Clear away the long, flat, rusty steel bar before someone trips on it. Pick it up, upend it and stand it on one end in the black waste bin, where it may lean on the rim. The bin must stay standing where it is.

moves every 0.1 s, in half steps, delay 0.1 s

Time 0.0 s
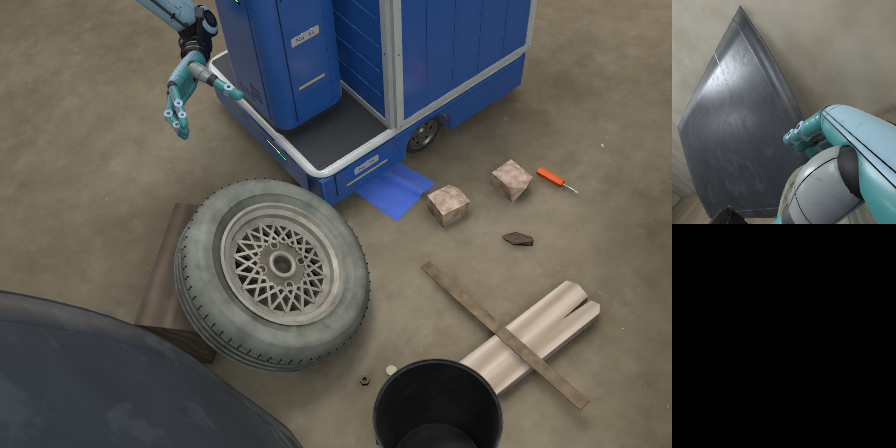C554 R408803551563516424423494436114t518487647i525624648m505625649r485625645l467623622e352702598

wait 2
Ri501500500r500488501l500497501
Ri502500500m502500500r500451492l502474508
Ri503500500r502430465l507437495
Rm502500500r503441437l509428462
Rr503472444l506453446
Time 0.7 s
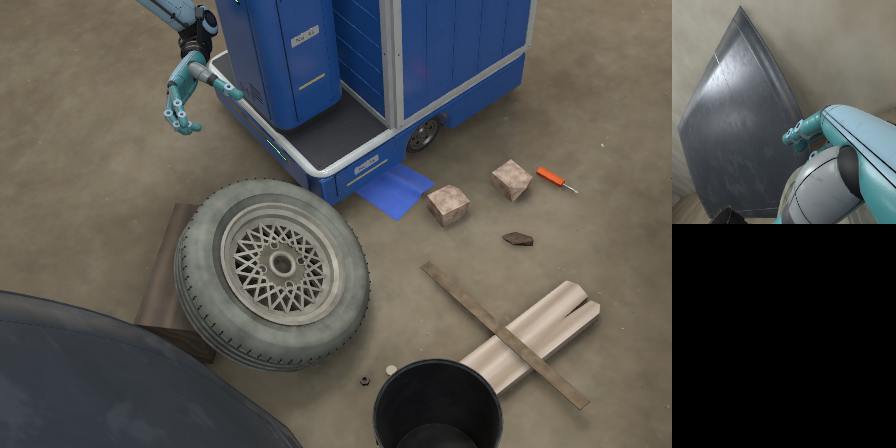C554 R408803551563516424423494436114t518487647i528624649m506625649r486562623l471575626e352702598

Rm501500500l502487457
Rl499502481
Ri500499500r500500498l500501493
R505500487503500500500t500503501i500494501m500496500
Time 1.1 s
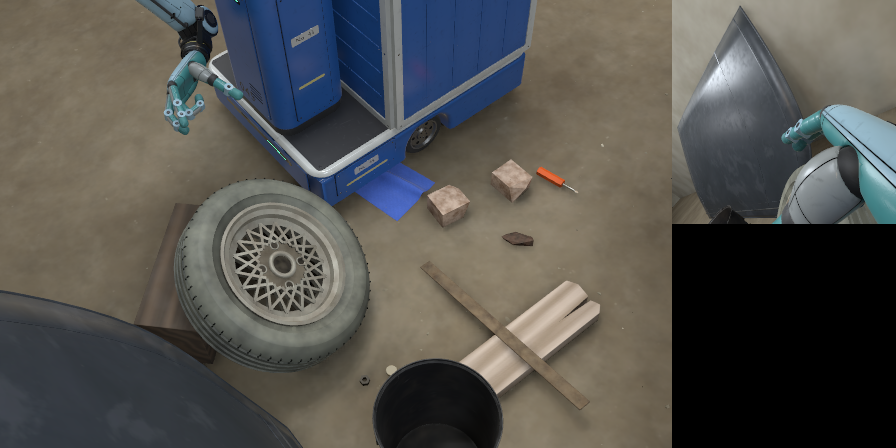C554 R408803551562516424423494436114t518487647i528624648m507625649r488547579l474546574e352702598

R512498469507498502500t500507501i500491501m500493500l501500498
R525498447513496502500t500510501i500489500m500490500
R537498428518494502500t500511500i500489500m500489500
R546500414521494502500t500510500i500490500m500489500
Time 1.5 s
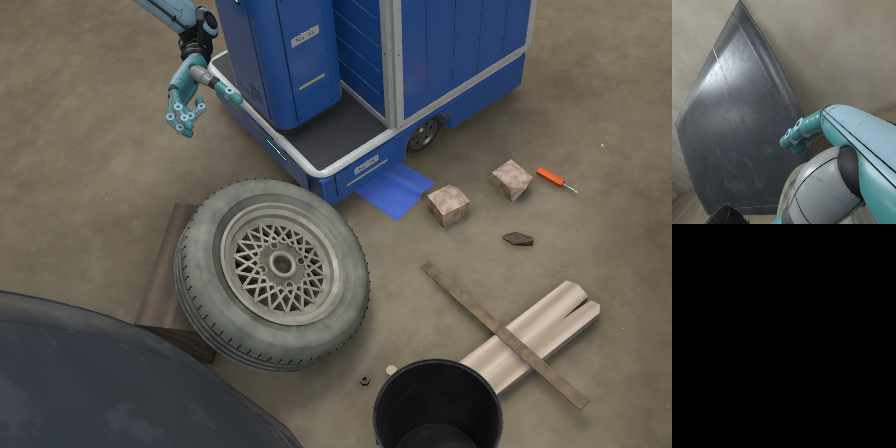C554 R410803547563519425424496435103t518494648i528614650m507618649r488547579l475546571e355700589

R556502410523494504500t500510500i500490500m500489500
R560502409521496505500t500511500i500489500m500489500
R569504409521496505500t500511500i500489500m500489500
R573504408523496504500t500511500i500489500m500489500
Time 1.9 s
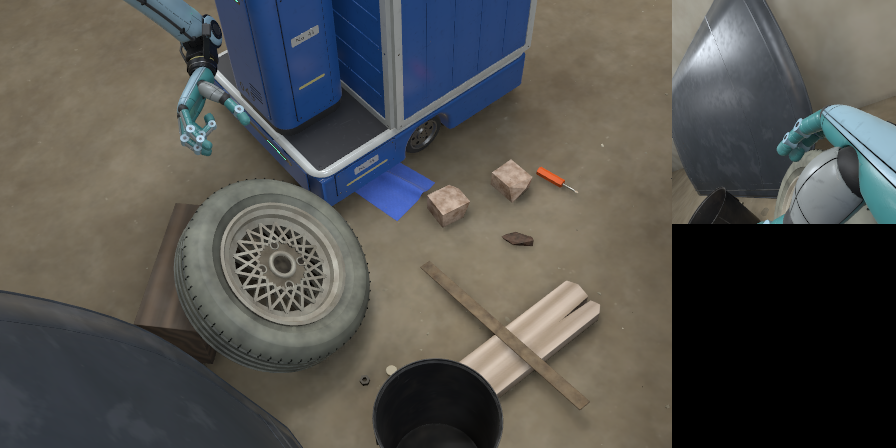C554 R418804532566529430427503432077t518507648i528601649m507604649r488547579l475546571e373691564

R581508408523494504500t500510500i500489500m500489500
R591510407523494504500t500510500i500495500m500489500
R601514409524494505500t500509500i500495500m500495500
R608518411525494504500t500503500i500496500m500495500
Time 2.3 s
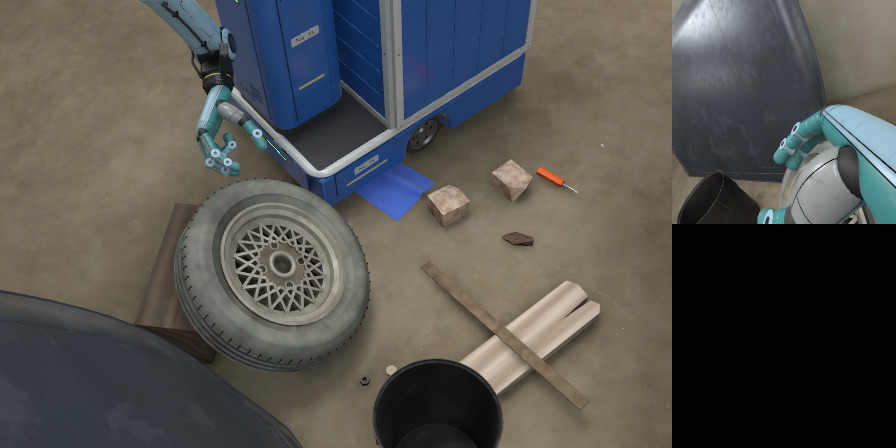C554 R431806517567539437429511431050t518520648i528588649m507590649r488547579l475546571e400681545

R612520415525494504500t500503500m500497500
R616524422525494504500m500498500
R617526429524494505500t500512498i500494499m500495499r500501498l500500498
R621530437524494505500t500502500i501500500m500499500r500501500l501500500
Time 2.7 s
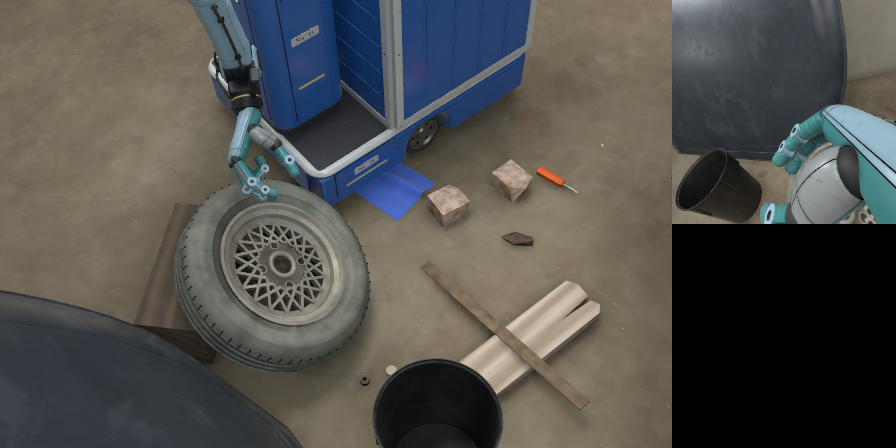C554 R452811501569549447432521430040t518526648i528584649m507585649r488547579l475546571e435672536

R623534441524494505500i500501500
R625538447524494505500r500500501l500500501
R624542451523494504500
R625546458523494504500
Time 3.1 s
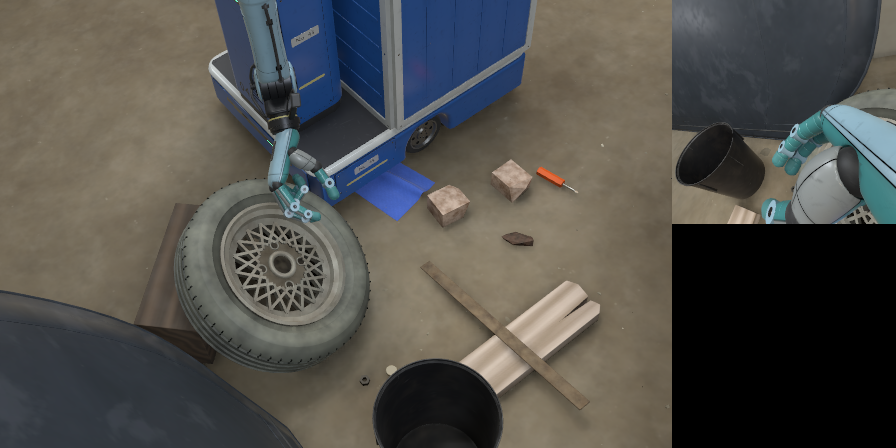C554 R470816492569556455433527431037t518528648i528583649m507583649r488548578l475546571e451670535

R624550464523494504500
R624554469524494505500
R623560473524494505500
R620566479524492505500
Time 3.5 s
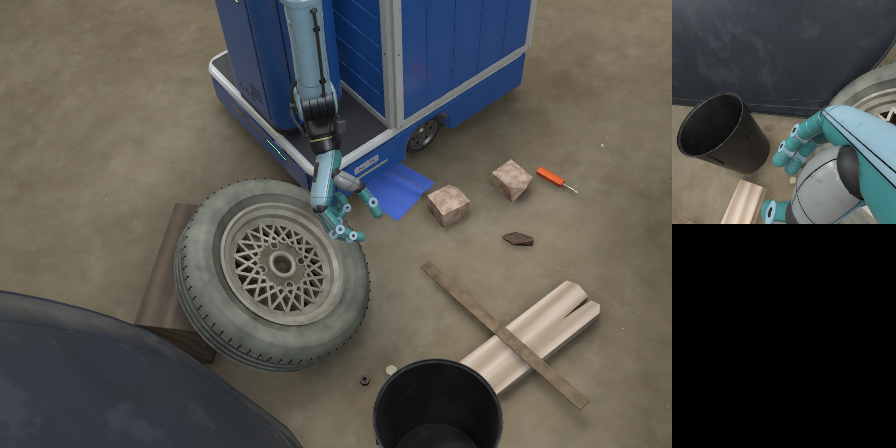C554 R492825486570563465435535433038t518527648i528584649m507584649r488548579l474546571e468673535

R618572483523492504500
R614578487523492504500
R609584491524494502500
R604590494525494504500
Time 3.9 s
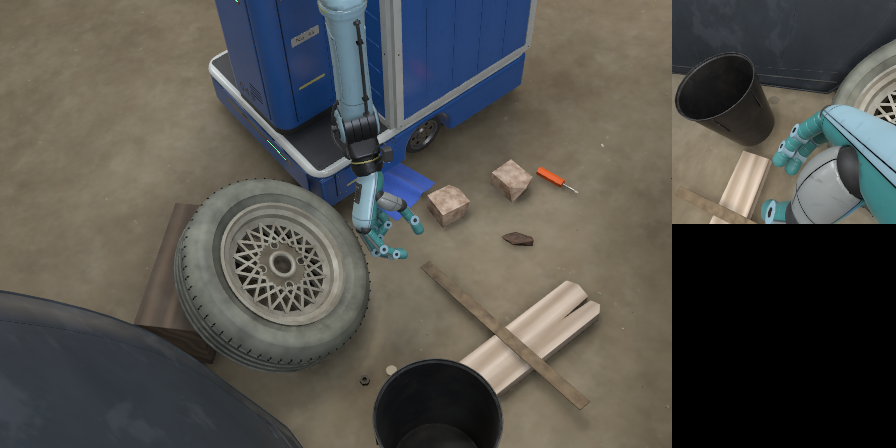C554 R512837483570568477437543435038t518527648i528584649m507584649r488548579l474546571e482681535

R598598497525494504500
R589604499524492505500
R579612500523492504500
R569618501523494504500
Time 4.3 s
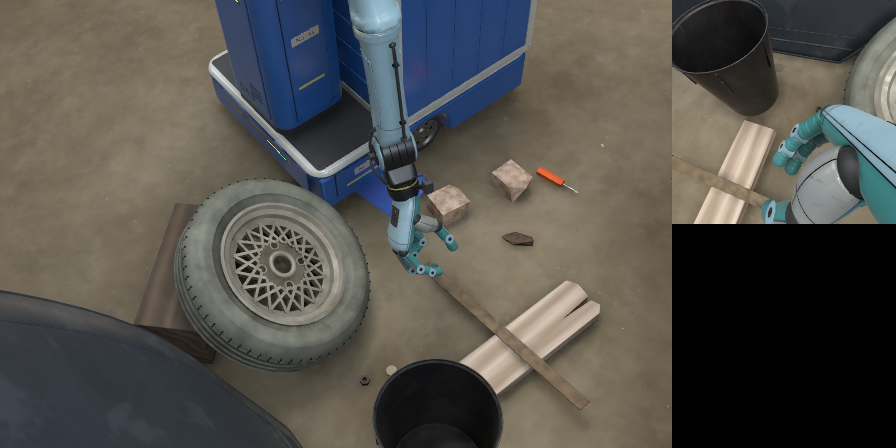C554 R529854482569572490438551440038t518527648i528584649m507584649r488548579l474546571e493694534

R559624502521494502500
R549628503518496502500
R538628503513496502500
R525626504
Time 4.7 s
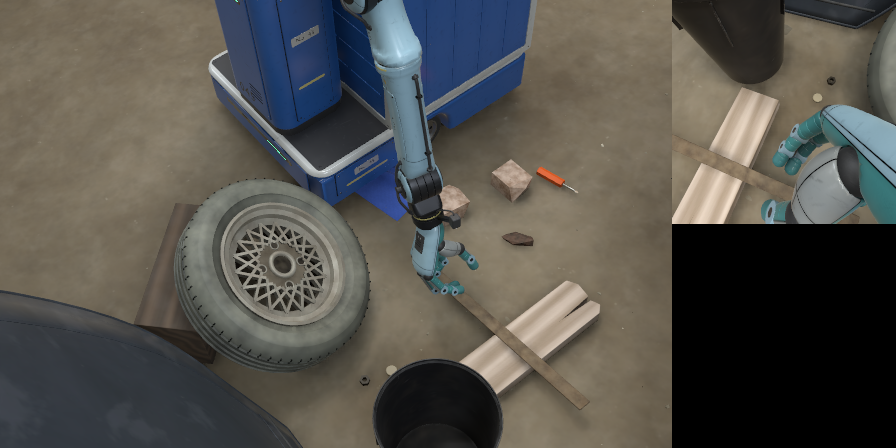C554 R540874483568573502440557445038t518527648i528584649m507584649r488548579l474546571e498714534

R515612502
R507594502
R503566500
R500538500
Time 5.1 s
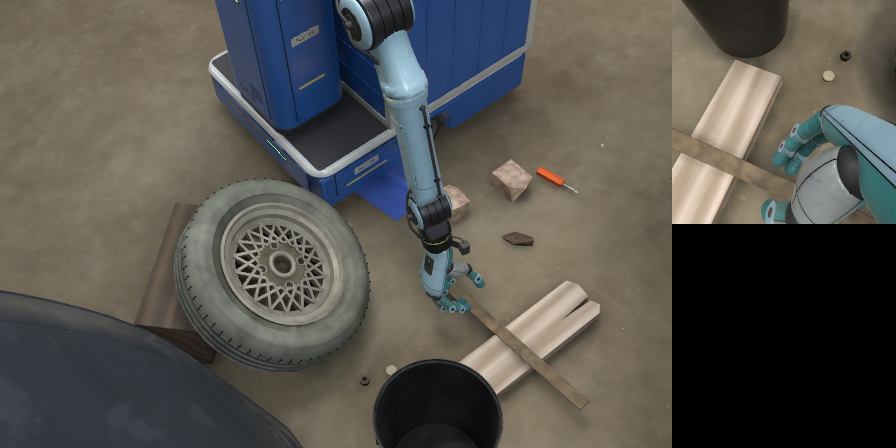C554 R544894484567574505440559446038t518527648i528584649m507584649r488548579l474546571e500735535

hold
hold
hold
hold
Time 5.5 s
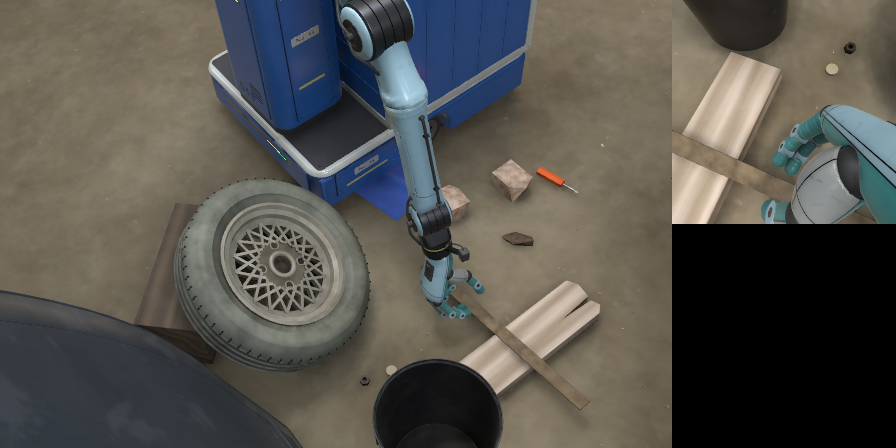C554 R544899484567574504440559446038t518527648i528584649m507584649r488548579l474546571e500740536

R506514500
R514530501
R518548502
R518556502
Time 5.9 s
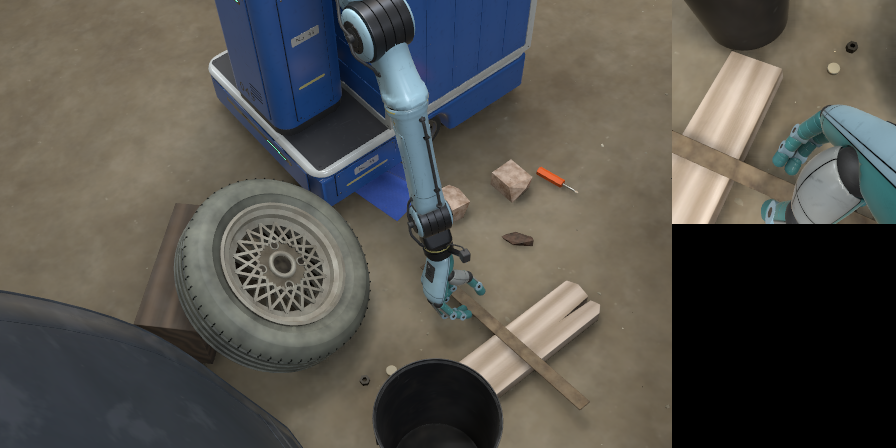C554 R545901483567574504440559446038t518527648i528584649m507584649r488548579l474546571e500742536

R513556499
R508550500
R506540503
R505532506
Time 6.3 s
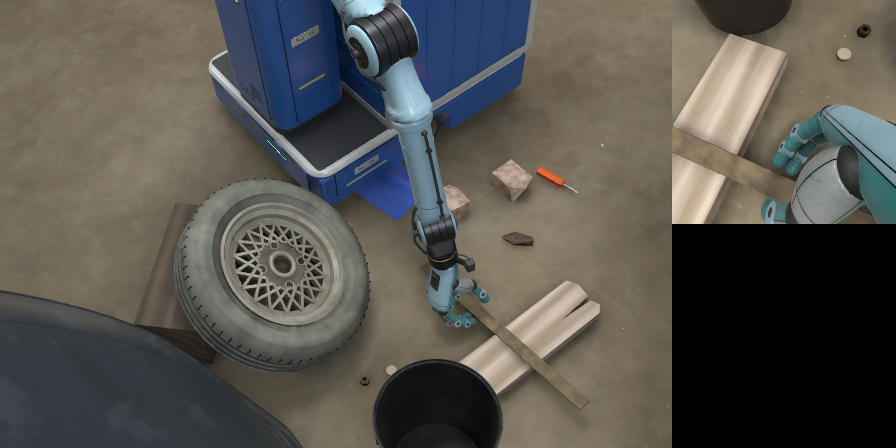C554 R547910483567574505440559446038t518527648i528584649m507584649r488548579l474546571e502751536

R510520510
R515510510
R517502509
R511502509
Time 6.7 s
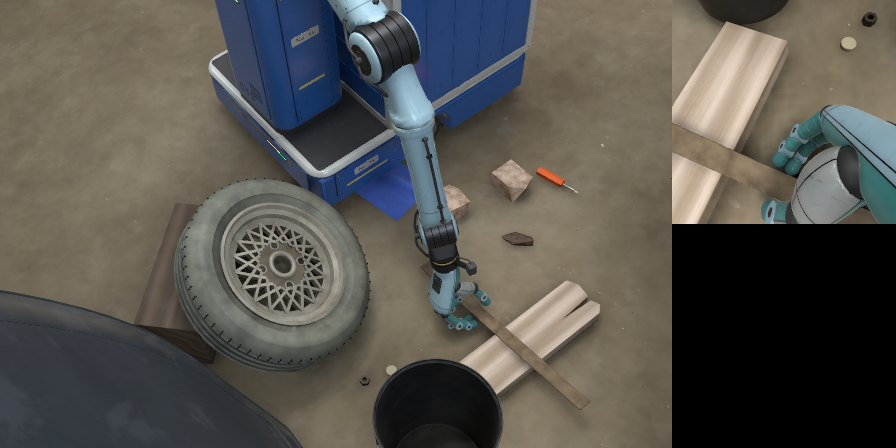C554 R549914485568574504440558446038t518527648i528584649m507583649r488548579l474546571e503755537

R508502506
Rm500501500
hold
R500502500500500500500
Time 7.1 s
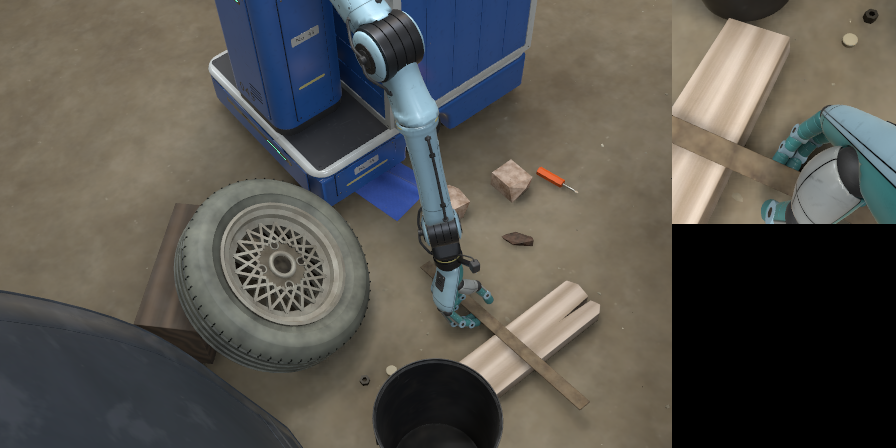C554 R550914486567574504440558446038t518527648i528584649m508584649r488548579l474546571e504755538

hold
hold
hold
Rt500504500i500496500m500497500
Rt500506500i500495500m500496500
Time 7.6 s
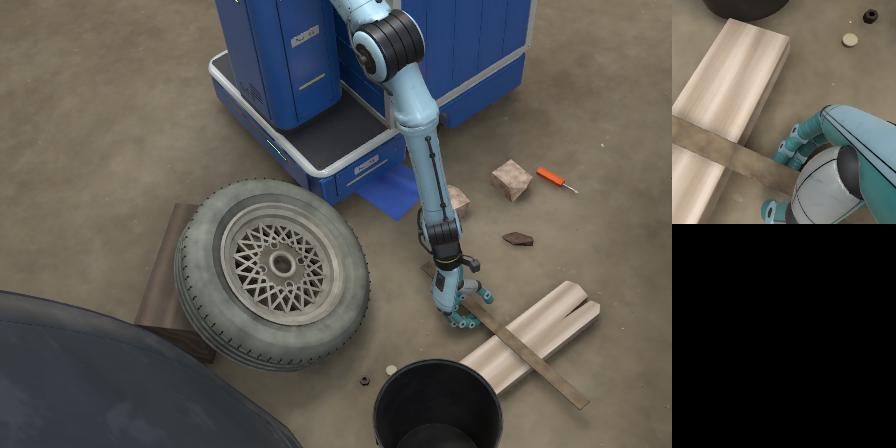C554 R550914486567574504439558445038t518527648i528584649m508583649r488548579l474546571e504755538

Ri500495500m500496500
Rt500505500i500495500m500496500
R501498499t500505500i500495500m500496500
R501498499t500505500i500499500m500496500
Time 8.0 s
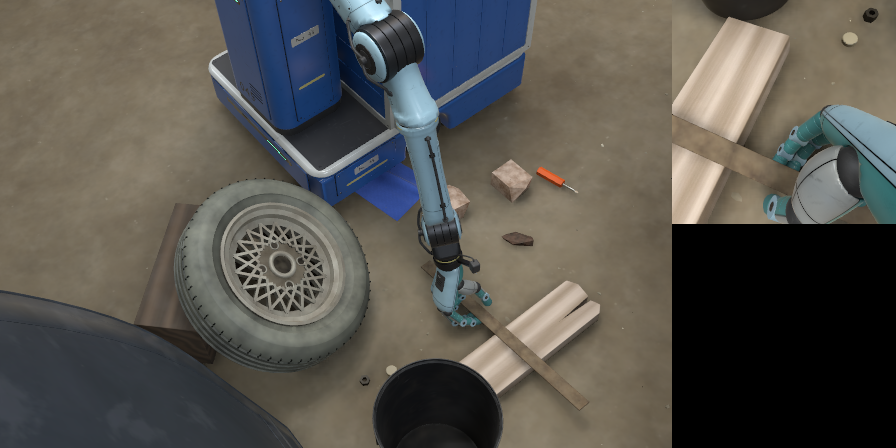C554 R550915486567574504439558446024t518535648i528577650m508577649r488548579l474546571e504756538

Rt500505500i500501500m500496501
Rt500505500m500496501
Rt500500499m500495500
Rt500498500m500494500
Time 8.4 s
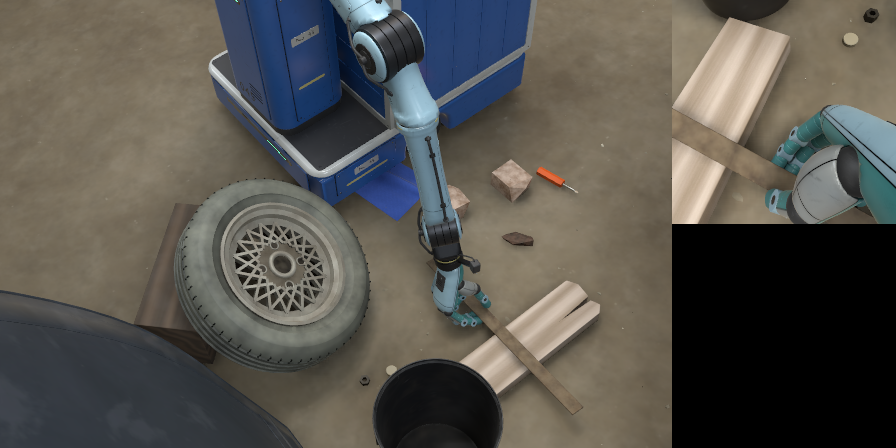C554 R551914486567574504440558446017t518540648i528578650m508572650r488548579l474546571e504755538

Rm500494500
Rm500494500
Rt500501500i500498500m500498499
Rt501515496i499492498m499494496r500500498l501500498
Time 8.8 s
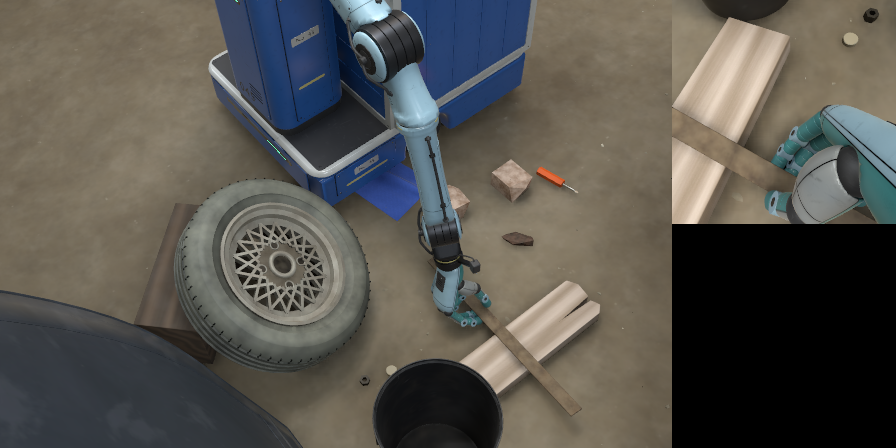C554 R551914486567574504440558446017t518537648i528578650m508566650r488548579l474546571e504755538

Rt503529489i498485495m499489493r500500496l501500497
Rt504536484i498482493m498483490
Rt503528487m499483491r500500496l501501497
Rt502527488i498488496r500500497l501501497
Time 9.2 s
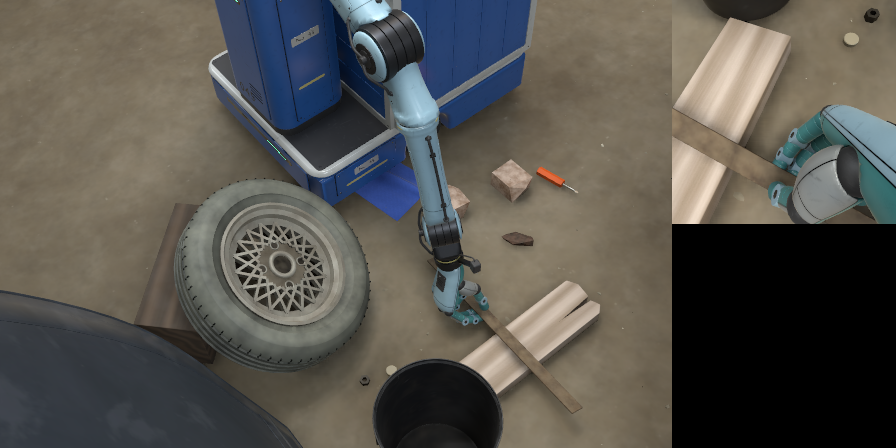C554 R551914486568574504440558446001t519547645i527569647m505563647r488548575l475546568e504755538

Rm501484491r500500497l501501497
Rm496484491r500501497l500500497
Rr500501497l500500497
hold
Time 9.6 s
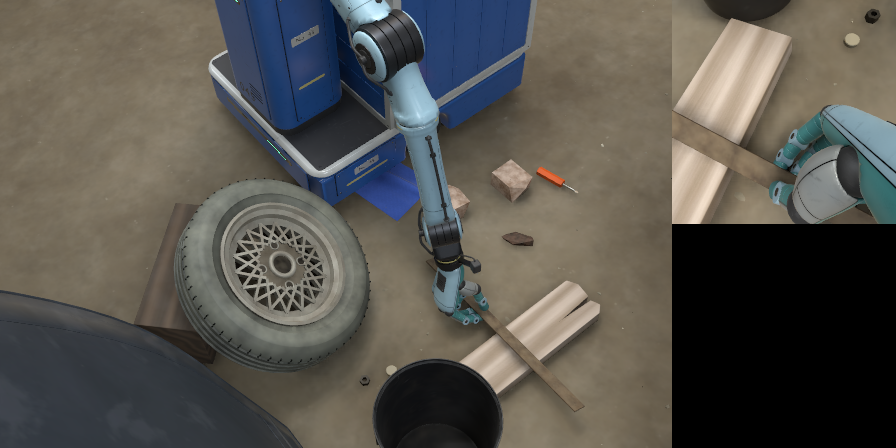C554 R551914485568574504440559446000t518548645i526568647m503562647r488548571l475547564e504755538

R497502503499500501500t502526488r500501497l500501498
R501498499496500504500
R503492500494500508500
R500482503491500517500r499501498l500501499
